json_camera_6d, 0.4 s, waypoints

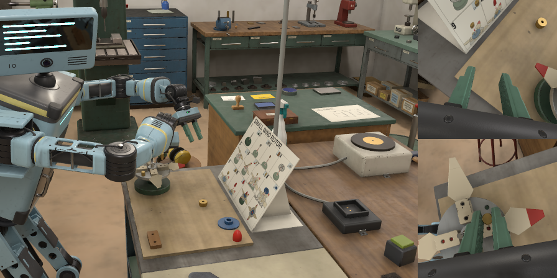R -180 55 1890, -13 51 85, 98 -4 17, 13. L -55 -5 2006, 39 91 -14, -76 23 -61, 35. Base. Camera 933, 3 -92 -38
{"right": {"position": [-0.180, 0.055, 1.890], "rotation": [-0.122, -0.858, 0.499, 0.984, -0.039, 0.173], "gripper": 0.013}, "left": {"position": [-0.055, -0.005, 2.006], "rotation": [0.524, -0.346, -0.779, -0.756, 0.232, -0.611], "gripper": 0.035}, "base": [0.000, 0.000, 0.000]}

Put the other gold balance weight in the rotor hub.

{"right": {"position": [-0.191, 0.066, 1.925], "rotation": [-0.186, -0.855, 0.484, 0.968, -0.076, 0.238], "gripper": 0.000}, "left": {"position": [-0.055, -0.005, 2.006], "rotation": [0.523, -0.346, -0.779, -0.757, 0.232, -0.611], "gripper": 0.035}, "base": [0.000, 0.000, 0.000]}
